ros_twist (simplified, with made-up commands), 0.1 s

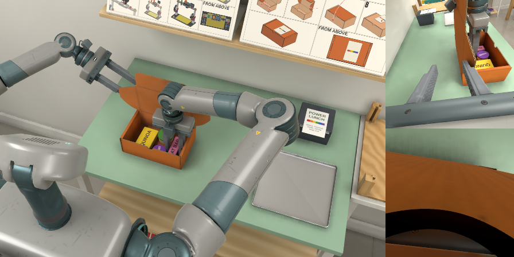R 555 -57 15, 0 0 -100, -1 -100 0, 38. L 660 142 141, 0 -88 -47, -100 0 0, 56. Base. Camera -221 -386 1157, 60 20 -78, 33 -94 1

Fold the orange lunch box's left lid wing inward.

right_twist: {linear: {x: -0.001, y: 0.005, z: 0.001}, angular: {x: 0.00, y: 0.00, z: 0.00}}
right_gripper: {position: 0.038}
left_twist: {linear: {x: -0.058, y: -0.155, z: 0.004}, angular: {x: 0.00, y: 0.00, z: 0.00}}
left_gripper: {position: 0.057}
cmd_vel: {linear: {x: 0.000, y: 0.000}, angular: {z: 0.00}}
